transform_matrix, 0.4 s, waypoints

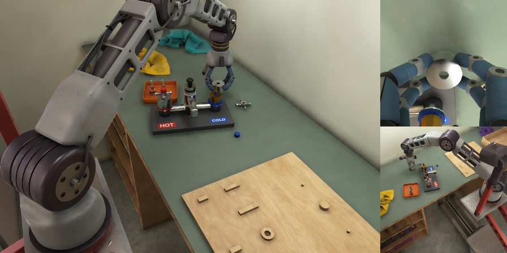R 893 384 57, 0 0 -100, 93 -37 0, 29, tips 19 -22 146, 18 23 146, -18 24 146, -18 -23 146. Base. Camera 348 -484 690, 34 69 -64, 90 -44 -1
matrix: 0.372 0.928 -0.003 0.893 0.928 -0.372 -0.003 0.384 -0.004 -0.002 -1.000 0.057; gripper: 0.029; thumb: 0.019 -0.022 0.146; index: 0.018 0.023 0.146; middle: -0.018 0.024 0.146; ring: -0.018 -0.023 0.146
base: 0.000 0.000 0.000

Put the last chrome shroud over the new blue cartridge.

matrix: 0.127 0.992 -0.007 0.872 0.992 -0.127 -0.008 0.353 -0.008 -0.006 -1.000 0.139; gripper: 0.015; thumb: 0.019 -0.010 0.142; index: 0.018 0.004 0.140; middle: -0.018 0.005 0.140; ring: -0.018 -0.005 0.140
